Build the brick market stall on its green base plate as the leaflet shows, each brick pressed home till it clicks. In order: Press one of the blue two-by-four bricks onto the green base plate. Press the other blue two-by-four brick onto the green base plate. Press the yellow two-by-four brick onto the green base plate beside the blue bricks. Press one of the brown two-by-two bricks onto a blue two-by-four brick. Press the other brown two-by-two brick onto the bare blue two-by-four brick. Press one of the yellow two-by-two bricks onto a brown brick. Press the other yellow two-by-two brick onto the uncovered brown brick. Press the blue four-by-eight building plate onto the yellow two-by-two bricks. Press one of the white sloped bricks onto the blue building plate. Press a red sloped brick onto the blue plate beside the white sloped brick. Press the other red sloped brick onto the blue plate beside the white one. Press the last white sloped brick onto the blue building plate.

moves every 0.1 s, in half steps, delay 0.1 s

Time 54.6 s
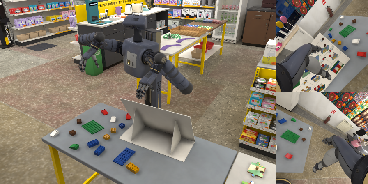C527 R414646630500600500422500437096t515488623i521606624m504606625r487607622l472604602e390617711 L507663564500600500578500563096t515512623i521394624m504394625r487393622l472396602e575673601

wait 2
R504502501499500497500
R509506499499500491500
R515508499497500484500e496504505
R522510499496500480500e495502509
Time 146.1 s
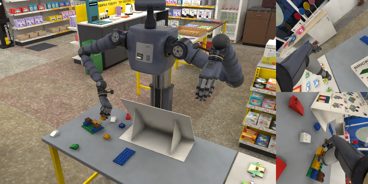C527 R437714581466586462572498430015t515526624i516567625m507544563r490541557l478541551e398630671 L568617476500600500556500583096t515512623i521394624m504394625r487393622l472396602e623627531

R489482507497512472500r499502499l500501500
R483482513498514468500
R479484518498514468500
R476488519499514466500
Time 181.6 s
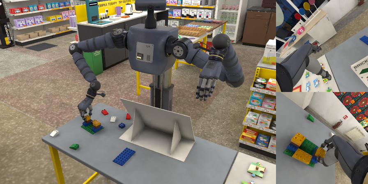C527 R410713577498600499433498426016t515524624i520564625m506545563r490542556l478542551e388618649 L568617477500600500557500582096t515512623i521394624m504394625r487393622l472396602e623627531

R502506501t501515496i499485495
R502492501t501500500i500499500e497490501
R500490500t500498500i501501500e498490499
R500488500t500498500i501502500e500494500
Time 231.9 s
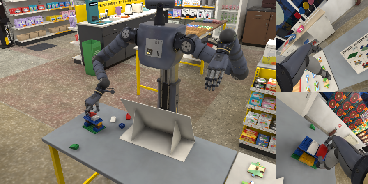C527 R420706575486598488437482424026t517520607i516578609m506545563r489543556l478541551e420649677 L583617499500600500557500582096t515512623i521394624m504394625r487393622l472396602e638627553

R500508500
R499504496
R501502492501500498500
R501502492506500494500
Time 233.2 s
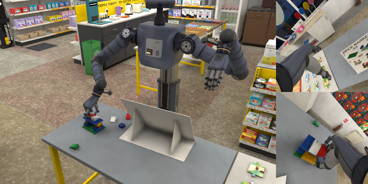C527 R420709574496600499436496423026t516521607i516578609m506545563r489543556l478541551e419649672 L583617499500600500557500582096t515512623i521394624m504394625r487393622l472396602e638627553

R499526502
R499532502
R500534500
R499538502t501511497i502485494
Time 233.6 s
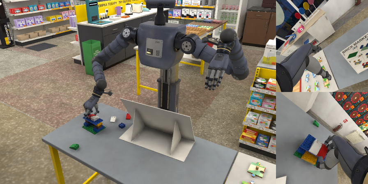C527 R420709574495600498436495423026t516521606i516578609m506545563r489543556l478541551e419650672 L584617500500600500557500582096t515512623i521394624m504394625r487393622l472396602e638627553

R499538502
hold
R501538504
hold
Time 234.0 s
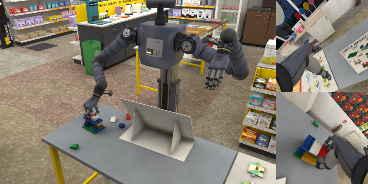C527 R420710573494600497436494423027t516519607i516576607m506544562r489543556l478541551e420650672 L584617500500600500557500582096t515512623i521394624m504394625r487393622l472396602e638627553

R501536504
R501522504
R501508504t501509498i502490497
R502502505t500503499i500496499e493490502
R502498505t499499500i500501500m500500501
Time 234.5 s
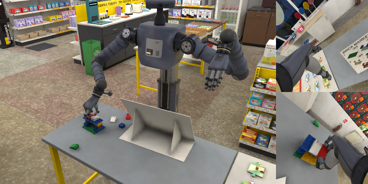C527 R420710573495600498436495423027t516519607i516576607m506544562r489543556l478541551e419650672 L583617499500600500557500582096t515512623i521394624m504394625r487393622l472396602e639627553

R504496506t499498500i500502500m500499500
R502494505t499496502i499503503m500500499
R501492503t499496503i499503504
R500490500
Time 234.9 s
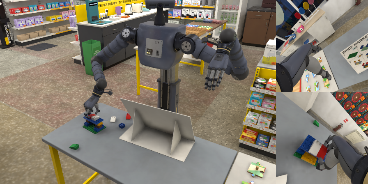C527 R420709574496600499436496423032t515516608i515580610m506544562r489543556l478541551e419649672 L583617499500600500557500582096t515512623i521394624m504394625r487393622l472396602e638627553

R499482497m500499506r500499502l500499502
R499472497t500499501r500498506l501498505
R504464501m500500506r500500505l500499504
R515462507m500500506r500500503
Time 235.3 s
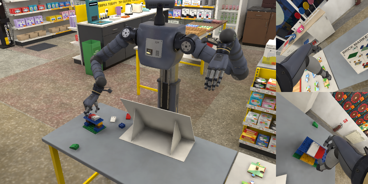C527 R420704574496600499436496423034t515513610i515581612m506544567r490541560l478540555e418648672 L583617499500600500557500582096t515512623i521394624m504394625r487393622l472396602e638627553

R537468515500498500500m500500506r500500502l500500502
R560476523500496500500m500500505r500500502
R578492531503490499500r500500502l501500502
R586508533503484499500r500500502l501500502
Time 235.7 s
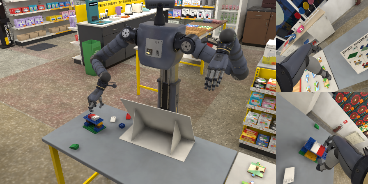C527 R430698578496600499438496422034t515513611i515581612m506544574r490541563l478540557e417647674 L583617499500600500557500582096t515512623i521394624m504394625r487393622l472396602e638627553

R590520535505476498500e509508511
R588526532506468496500r500500501
R585528531506464496500r500499501l500500501
R586532533506464496500
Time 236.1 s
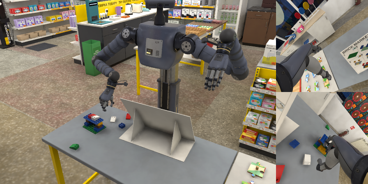C527 R448702585498600501454500411034t515513611i515581612m506544574r490541565l478540559e419649676 L583617499500600500557500582096t515512623i521394624m504394625r487393622l472396602e638627553

R586534533506464496500r500499501
R583536530506466496500
R577536528504472495500
R569536526501478496500
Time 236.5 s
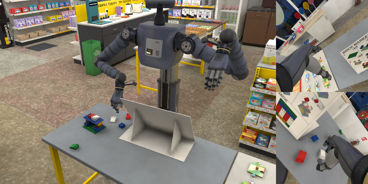C527 R466709592500600505478505403034t515513611i515581612m506544574r490540566l478539560e422652678 L583617499500600500557500582096t515512623i521394624m504394625r487393622l472396602e638627553

R557538524501486496500e519520500
R543534517501494498500e518518498
R524528510
R511522506
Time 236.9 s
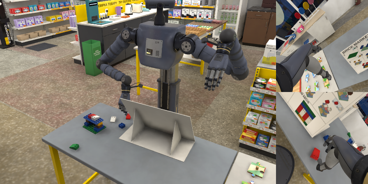C527 R477717597501600506486506401034t515513611i515581612m506544574r490540566l478539560e427656679 L583617499500600500557500582096t515512623i521394624m504394625r487393622l472396602e638627553

R506512502
R502504501
hold
hold
hold
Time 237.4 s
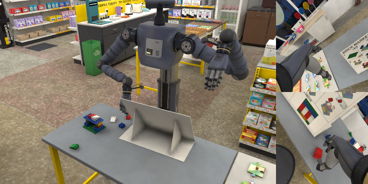C527 R478719597501600506486506401034t515513611i515581612m506544574r490540566l478539560e428658679 L583617499500600500557500582096t515512623i521394624m504394625r487393622l472396602e638627553

R498512499
R498526499
R500532500
R500530500
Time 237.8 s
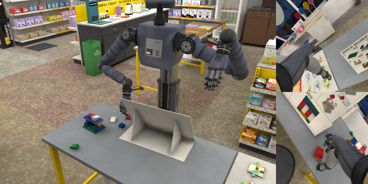C527 R478722597501600506486506401034t515513611i515581612m506544574r490540566l478539560e429658679 L583617499500600500557500582096t515512623i521394624m504394625r487393622l472396602e638627553

R500524500
R500516500t501504496i501496496
R500510500
R500506500500502500500t501504497i501496497
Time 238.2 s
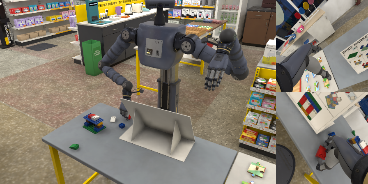C527 R478727597501600506486506401031t515515608i516578609m506544574r490540566l478539560e430659680 L583617499500600500557500582096t515512623i521394624m504394625r487393622l472396602e638627553

Rt501504499i501497499
R500502500t500503499
Rt501507499i501493498m500500497r500501498l501500498
Rt501512497i502488496r500500497
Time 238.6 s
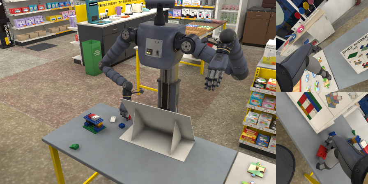C527 R478728597501600506485506401028t516518607i517576607m506544574r490540566l478539560e431660680 L583617499500600500557500582096t515512623i521394624m504394625r487393622l472396602e638627553

Rt501512497i502487496m500500497r500500497l501500497
Rt501513497i502486496m500500497r500500497
R500494500m500500497r500500497l501500498
R500486500m500500497r500500497l501500498
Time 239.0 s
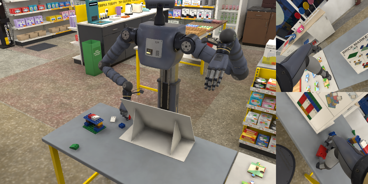C527 R478727597501600506485506401026t517519606i517576608m506544570r490540562l479540556e431660680 L583617499500600500557500582096t515512623i521394624m504394625r487393622l472396602e638627553

R500480500m500500497r500500497l500500498
R500476500
R500470500m500500497r500501497l500500498
R500464500
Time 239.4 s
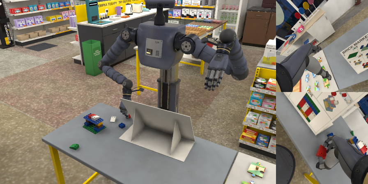C527 R478723597501600506485506401026t517519607i517576608m506544566r490540559l479540554e430659680 L583617499500600500557500582096t515512623i521394624m504394625r487393622l472396602e638627553

R499466502
R499472502t500512497m500501498r500501499l500501499e487490494
R500484500e490494492
Re497498497
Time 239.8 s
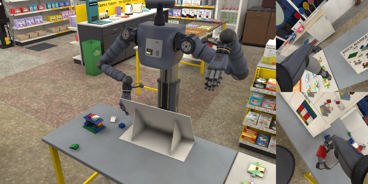C527 R478716597501600506485506401027t517519607i517576608m506544563r490541557l478540552e428657679 L583617499500600500557500582096t515512623i521394624m504394625r487393622l472396602e638627553

R500500500r500501499l500501499
hold
R500500500500498500500
R498494499500492500500
R495490496500486500500
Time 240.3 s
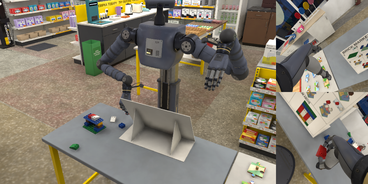C527 R478716597501600506486506401027t517519607i517576608m506545563r490542556l478542551e427657679 L583617499500600500557500582096t515512623i521394624m504394625r487393622l472396602e638627553

R488486492498478499500
R483486488498470499500
R480484485498466499500
R478486484498464499500
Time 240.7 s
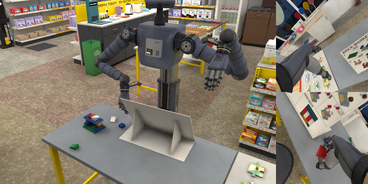C527 R476714595500600505501505400027t517519607i517576608m506545563r490542556l478542551e423652678 L583617499500600500557500582096t515512623i521394624m504394625r487393622l472396602e638627553

R476486483498462499500
R476488483498462499500
R474488483498462499500
R474488483498462499500
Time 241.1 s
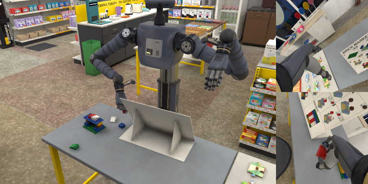C527 R472711592499600504525504403027t517519607i517576608m506545563r490542556l478542551e415644675 L583617499500600500557500582096t515512623i521394624m504394625r487393622l472396602e638627553

R475488481497462501500
R477490482497462501500
R477490482498462499500
R476490483498462499500
